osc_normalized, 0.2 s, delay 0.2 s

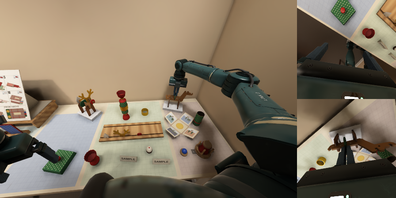R 560 -443 141, 0 0 -100, -63 -77 0, 4. L 340 247 218, 0 0 -100, 0 -100 0, 110. Base. Head -24 39. Camera 108 -34 560, 71 -31 -63, -40 -92 0

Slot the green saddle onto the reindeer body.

[0.000, -0.001, -0.007, 0.000, 0.000, 0.000, 0.99, 0.000, 0.000, 0.000, 0.000, 0.000, 0.000, -1.00, 0.000, 0.000, 0.000, 0.000, 0.000]
